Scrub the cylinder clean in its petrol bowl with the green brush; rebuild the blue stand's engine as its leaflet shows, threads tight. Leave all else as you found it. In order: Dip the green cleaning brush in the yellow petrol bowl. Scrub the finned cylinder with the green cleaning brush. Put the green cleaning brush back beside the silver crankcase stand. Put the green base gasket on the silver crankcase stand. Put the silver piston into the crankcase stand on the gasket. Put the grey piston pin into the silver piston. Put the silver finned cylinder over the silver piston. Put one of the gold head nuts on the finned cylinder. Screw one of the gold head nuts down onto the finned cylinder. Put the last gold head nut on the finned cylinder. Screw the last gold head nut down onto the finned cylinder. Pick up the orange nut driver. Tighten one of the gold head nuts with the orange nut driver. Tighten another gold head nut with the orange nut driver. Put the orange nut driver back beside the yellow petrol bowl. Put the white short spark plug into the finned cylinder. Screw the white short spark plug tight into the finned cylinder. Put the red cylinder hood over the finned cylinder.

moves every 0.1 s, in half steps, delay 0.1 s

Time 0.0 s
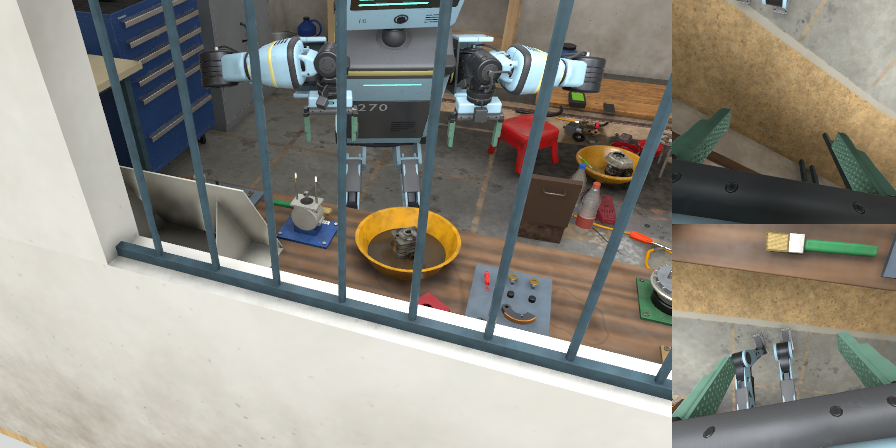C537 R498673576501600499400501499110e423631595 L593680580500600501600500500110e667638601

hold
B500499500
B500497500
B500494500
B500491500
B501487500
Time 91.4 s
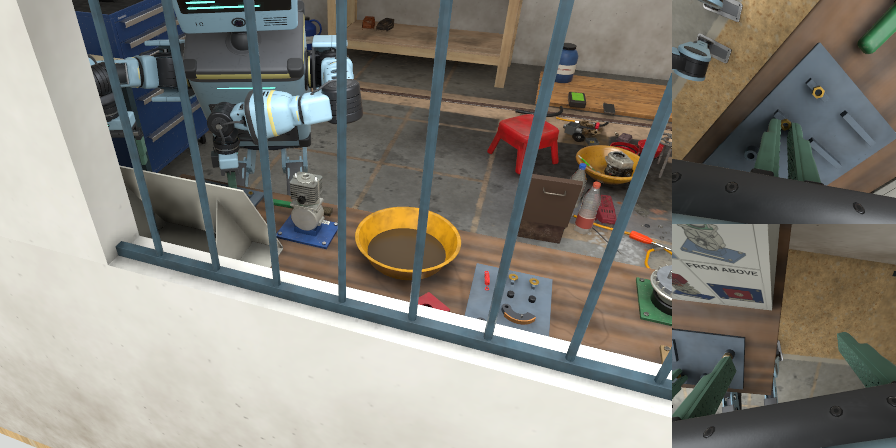C537 R365673545500600500400500499110e309636596 L428708567500600500518500402009e505642568

hold
hold
L509482491
L522462481500498500500
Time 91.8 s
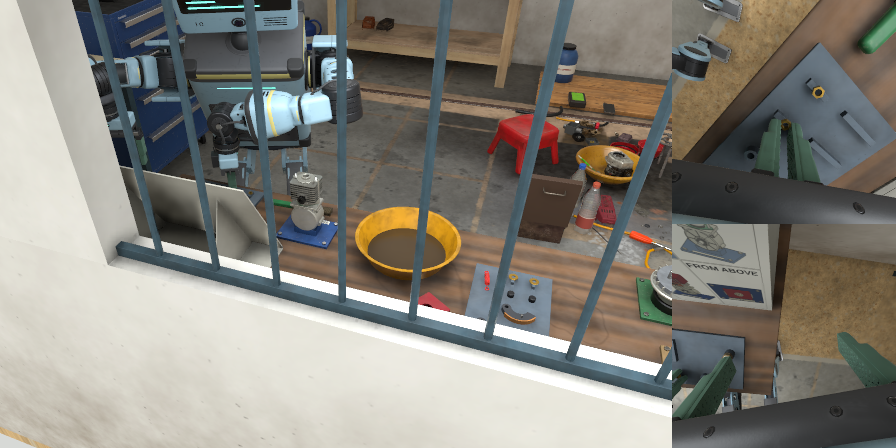C537 R365673545500600500400500499110e309636596 L429707566500600500518500402009e506641568

L542444463500492500500
L560438449500490500500e554468514
L569432439500488500500e563464519
L573430437500488500500e553464520
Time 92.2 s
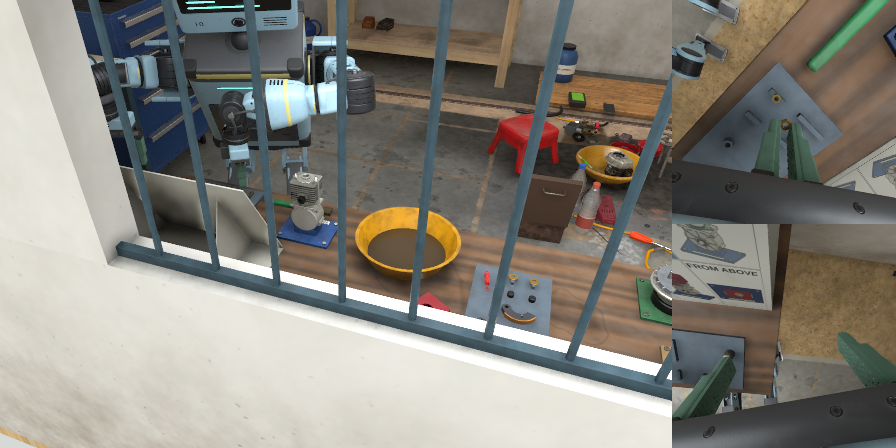C537 R365673545500600500400500499110e309636596 L441694556500600500525500403009e517635571

L573428435500488500500e551474520
L573428435500488500500e541474519
L573430435500486498500
L575430435500486498500
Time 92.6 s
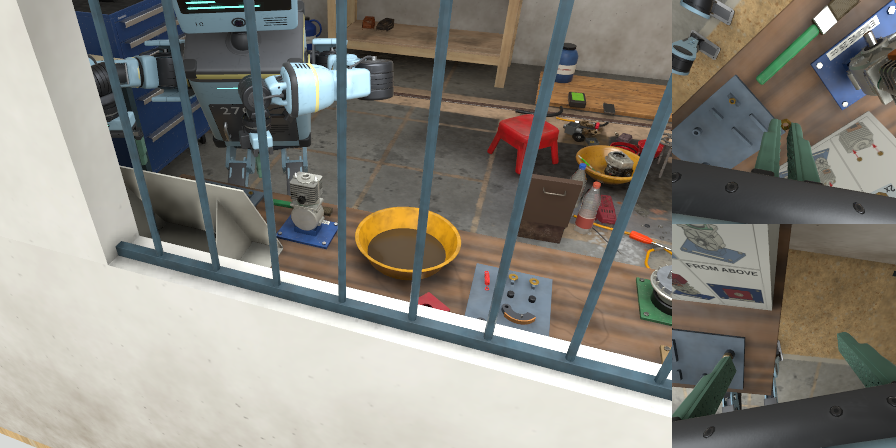C537 R365673545500600500400500499110e309636596 L457678541500600500534500406009e526629576

L575438435500488500500
L573448435500490500500
L556476449500490498500
L536500468
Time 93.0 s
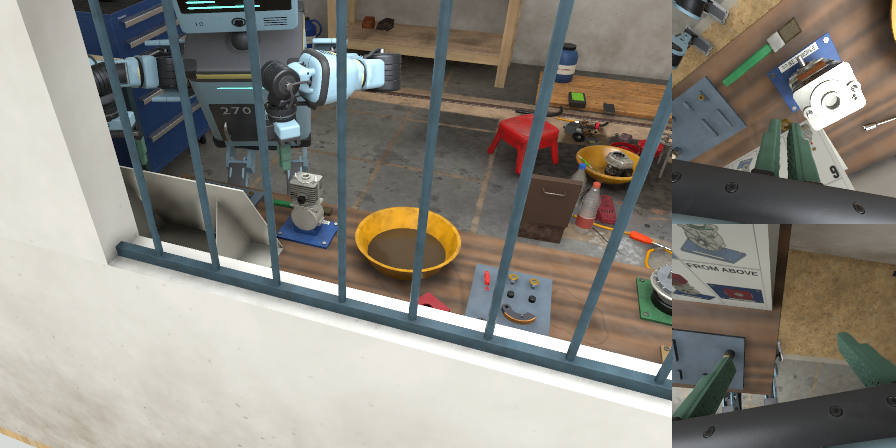C537 R365673545500600500400500499110e309636596 L471667529499600501541501409009e530627578

L518508484
hold
hold
L500500500500498500500
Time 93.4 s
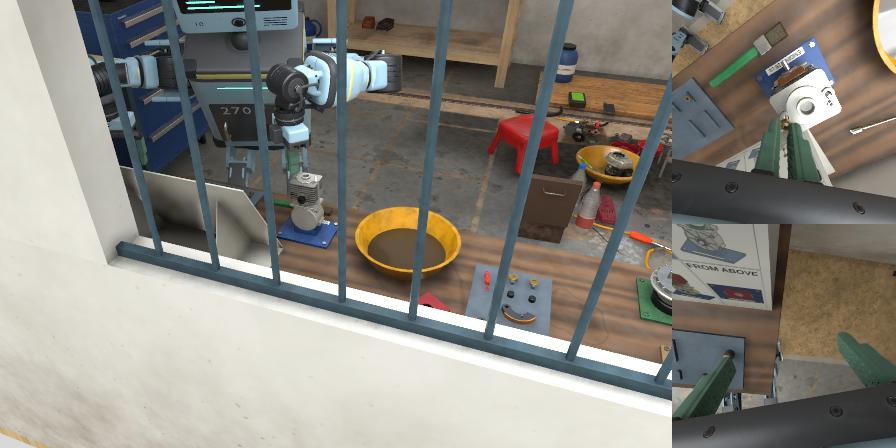C537 R365673545500600500400500499110e309636596 L474668526500600500543500410009e530628578

hold
hold
L500502500
L500504502
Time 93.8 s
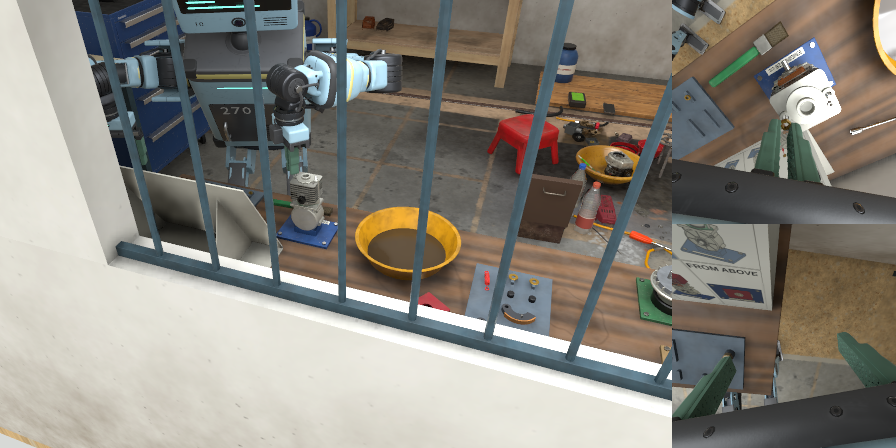C537 R365673545500600500400500499110e309636596 L474668526500600500543500410009e530628578

L500504502
L500504500
L500508500
L500512500
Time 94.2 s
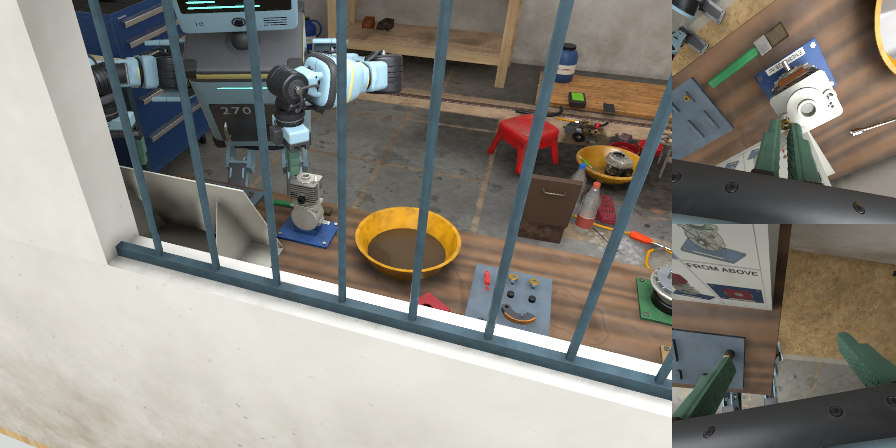C537 R365673545500600500400500499110e309636596 L474669526500600500543500410009e531628578

L500508500
L500504500500508500500e500494502
L498502502500546500500e500500500
L499502506500588498500
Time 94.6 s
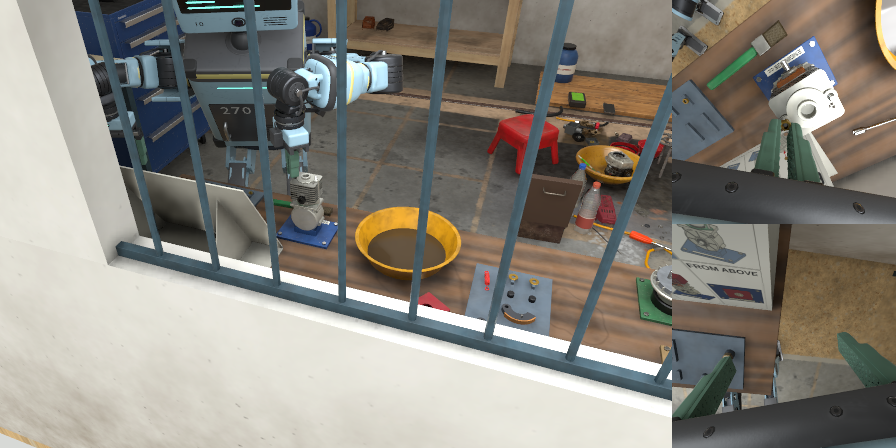C537 R365673545500600500400500499110e309636596 L474670526500600500530500404009e531628578

L501502506500606498500e504508500
L501502506500610500500
L503502506500610500500
L503502506500610500500e506512499
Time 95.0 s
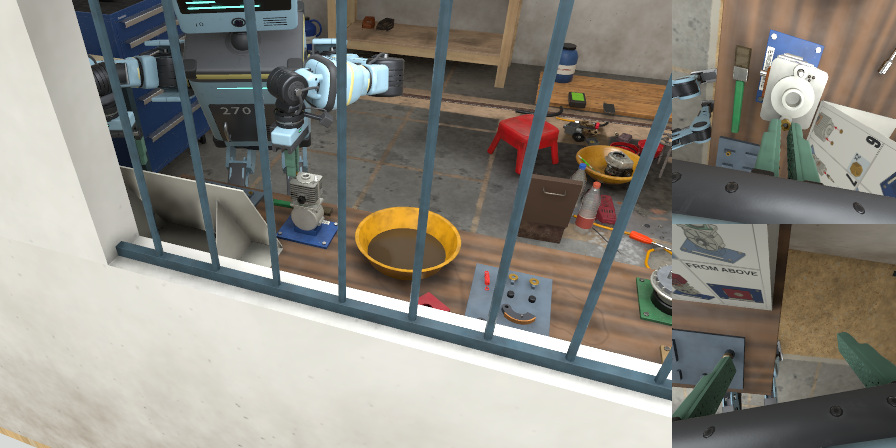C537 R365673545500600500400500499110e309636596 L474670528500600500451500413009e532631578

L505502505500612500500
L504502504500606500500e506506501
L504502504500584500500
L504500502500554500500
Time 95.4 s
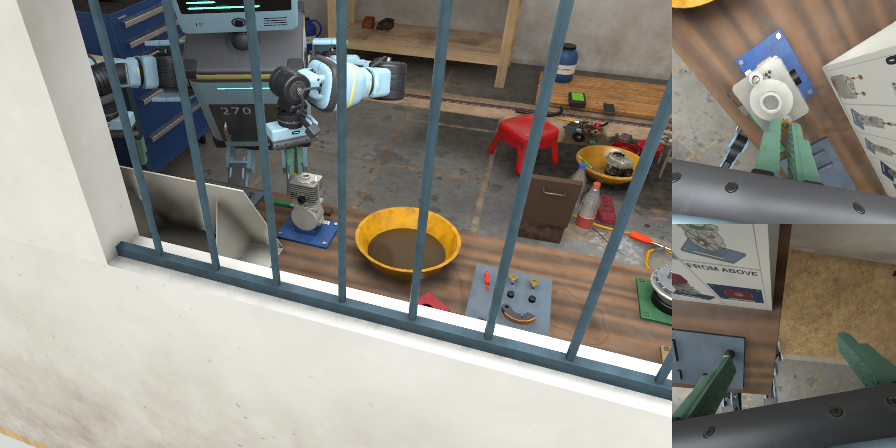C537 R365673545500600500400500499110e309636596 L475670528500600500404500471009e533632578

L502496502500526500500
L500494500500508500500
L500492500
hold
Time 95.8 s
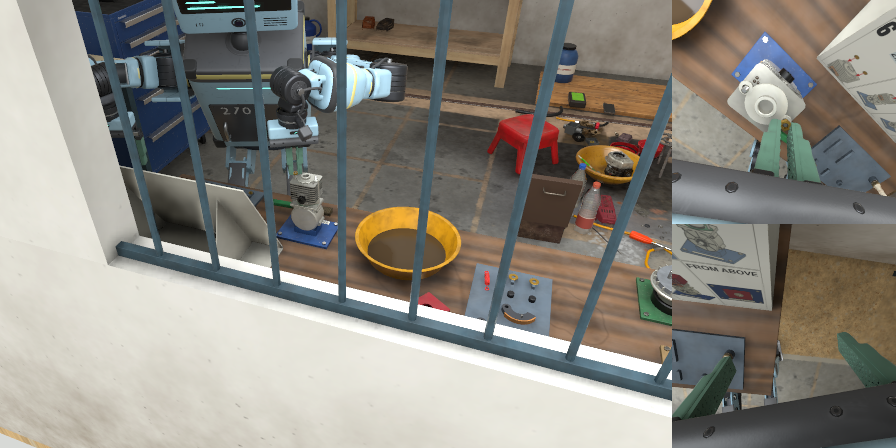C537 R365673545500600500400500499110e309636596 L475670529500600500401500483009e533633578

hold
L500498500500500500510
L500504500500492500506
L498506500500450500500
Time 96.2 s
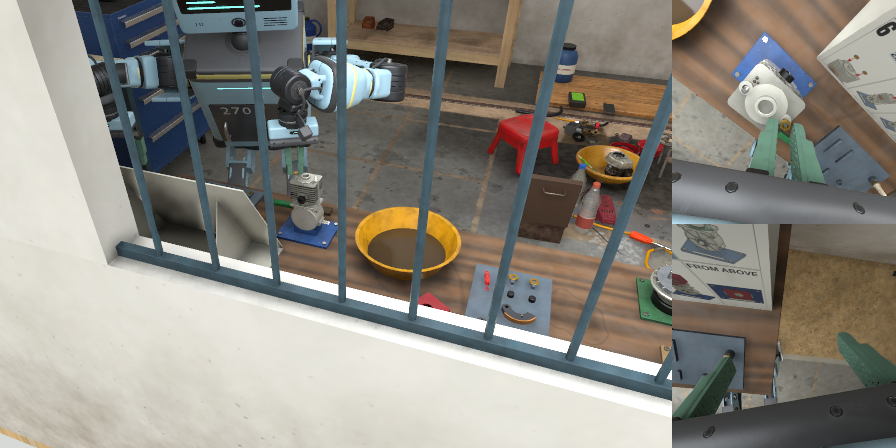C537 R365673545500600500400500499110e309636596 L475670529500600500402500481015e533633578

L496506498500406500500e496488500
L494502497500386500500
L496500496500384500500
L497502494500384500500e494490501
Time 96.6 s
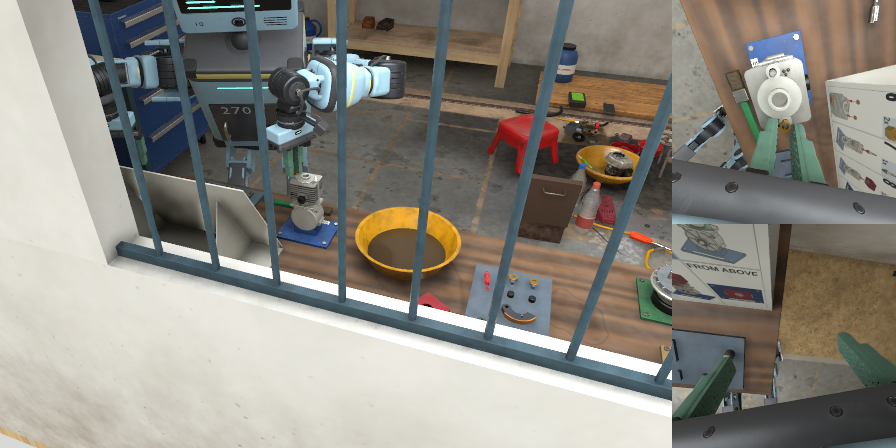C537 R365673545500600500400500499110e309636596 L474671528500600500436500423015e533631578

L497500494500384500500
L499498494500382500500
L499500494500384500500e494488501
L501502494500396500500
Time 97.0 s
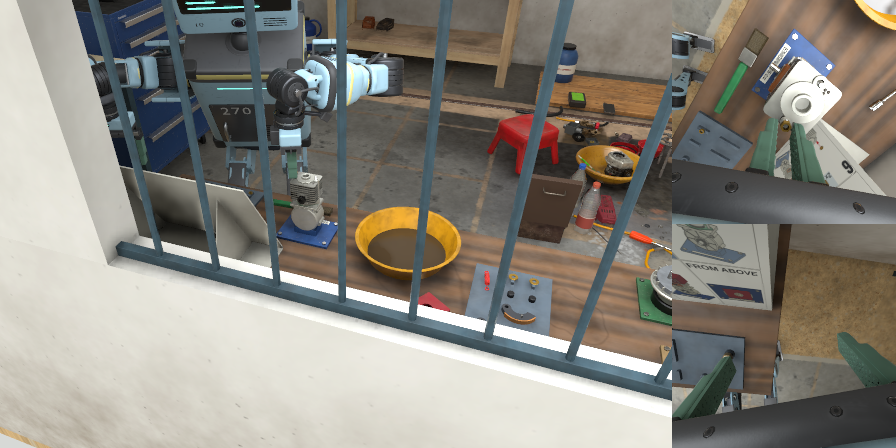C537 R365673545500600500400500499110e309636596 L474671527501600500530499405015e531629578

L502500496500418500485
L502500498500450502500
hold
hold
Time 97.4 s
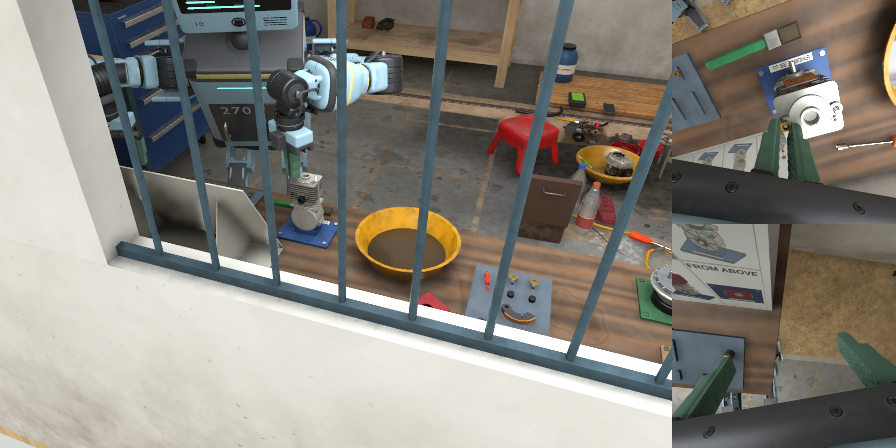C537 R365673545500600500400500499110e309636596 L474671526500600500565500424009e531628578

L500500502500510500500e500494502
L498500504500550500500e500498500
L499500506500594498500
L499500506500614498500
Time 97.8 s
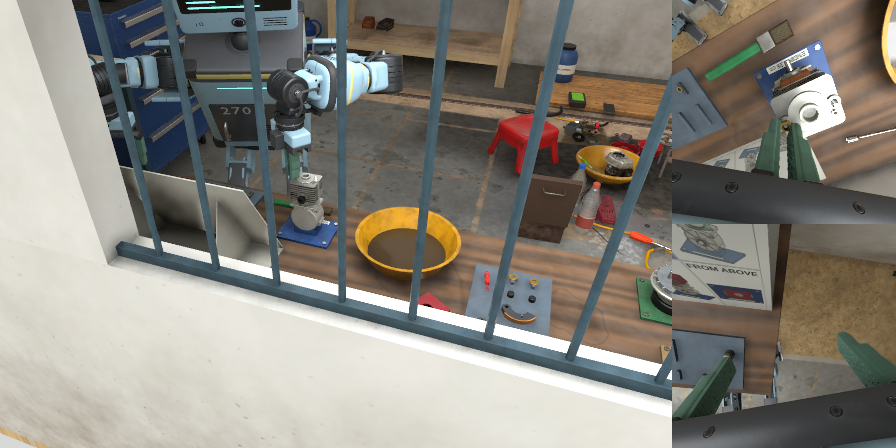C537 R365673545500600500400500499110e309636596 L474671526500600500543500410009e531628578

L501500508500616500500e504510498
L503498506500618500500e506506501
L503498506500616498500
L505498505500618498500e506508501
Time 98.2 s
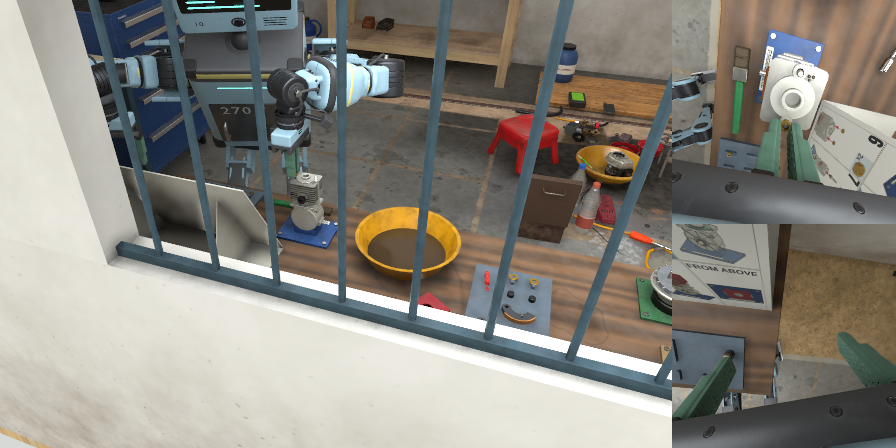C537 R365673545500600500400500499110e309636596 L474671528500600500457500410009e532631578

L505498505500616500500
L506498503500602500500
L504498502500582500510e504504502
L504498500500548500506
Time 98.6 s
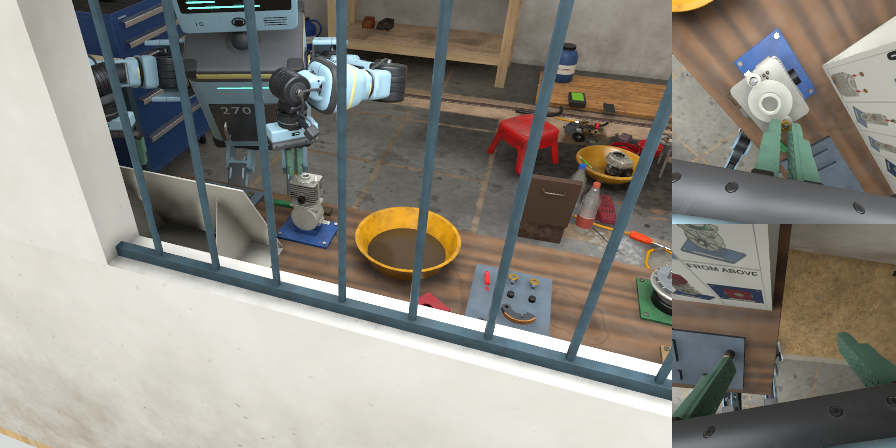C537 R365673545500600500400500499110e309636596 L475671529500600500403500476010e533633578

L502498500500516500500
hold
L498502500500492500500
L496502500500450500500
